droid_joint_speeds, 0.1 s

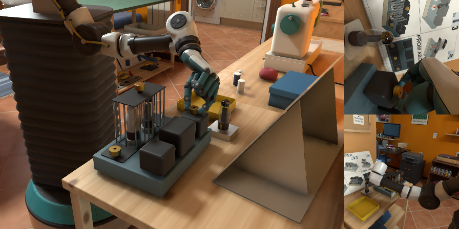R joints 36 7 66 -39 -69 3, 592 -430 891, -18 -64 -74, 96 -28 0, 9, tips 16 30 124, 17 64 125, 7 45 62, -10 43 56, -22 41 51. Torso joints 344. Base. Camera 703 -1124 1239, -21 86 -47, 97 24 2

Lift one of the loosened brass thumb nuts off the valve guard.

[0.00, 0.00, 0.00, 0.00, 0.00, 0.00, 1.00, -0.010, -0.091, 0.020, -0.003, 0.091, 0.020, 0.000, 0.000, 0.000, 0.000, 0.000, 0.000, 0.000, 0.000, 0.000, 0.000, 0.000, 0.000, 0.00]
